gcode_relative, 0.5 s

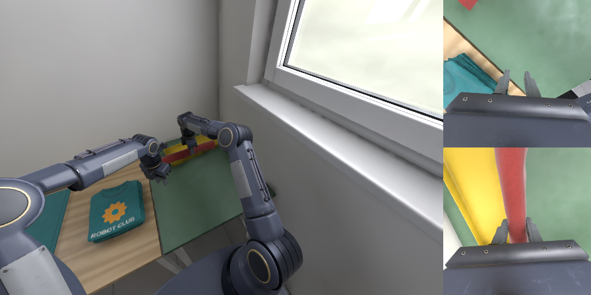R 677 -174 89, 12 1 -99, -99 -1 -12, 34. L 508 16 127, 1 0 -100, -75 -67 -1, 29. Base. Camera 47 -39 693, 64 -35 -68, -47 -88 0

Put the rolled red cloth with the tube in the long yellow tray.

T1 G91 G1 X71.6 Y-72.8 Z-15.8 A-0.2 B-10.8 C5.5 S24.3
T2 G91 G1 X-88.9 Y34.9 Z16.9 A-0.2 B0.3 C0.0 S31.5
